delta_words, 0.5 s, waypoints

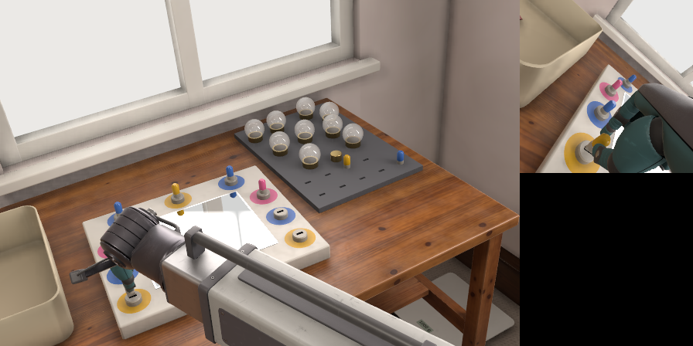R -299 698 770, -5 99 10, -41 -11 90, 0, tips 16 40 121, 15 65 123, 7 33 70, -8 29 64, -17 31 56. Base. Camera 1566, -5 54 84, 100 10 0

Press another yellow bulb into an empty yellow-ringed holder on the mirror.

R right 1 down 7 away 2 tipaway 0 open 1t502512495i502488497m500500500r500500499l501500501
